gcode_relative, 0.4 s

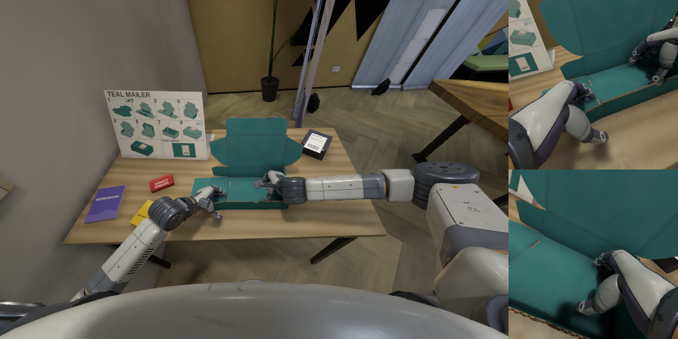R 492 -51 798, 5 26 -97, 100 -1 5, 80, tips 20 -1 124, 21 93 126, 5 94 125, -11 93 121, -27 96 107. L 414 128 808, 1 -47 -88, -100 1 -1, 76, tips 15 -1 125, 21 -92 125, 4 -92 126, -13 -92 121, -27 -91 109. Base. Head 0 52. Camera 120 2 1402, 62 0 -79, 0 -100 0

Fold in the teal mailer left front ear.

T1 G91 G1 X0.0 Y0.0 Z0.0 A0.0 B0.0 C0.0 S78.5
T2 G91 G1 X46.0 Y25.0 Z0.3 A-0.1 B0.3 C0.4 S76.4
